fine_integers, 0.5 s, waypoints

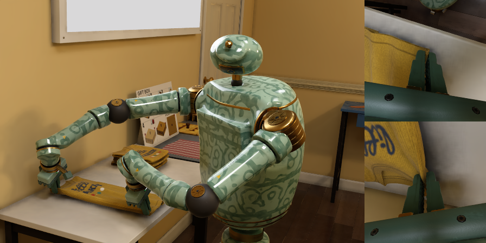R 600 -376 27, -21 -43 -88, 71 56 -44, 6. L 364 -82 25, -37 -24 -90, 72 54 -44, 4. Base. Camera 958 1233 685, -46 -85 -23, -88 47 4
60045,-37576,2686,-12594,-27580,7669,610,36391,-8231,2498,-12817,-25474,5690,364,0,0,0

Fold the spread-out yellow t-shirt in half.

60479,-37257,2670,-12534,-27518,7692,696,36745,-7880,2498,-12814,-25472,5699,59,-2,-1,-1
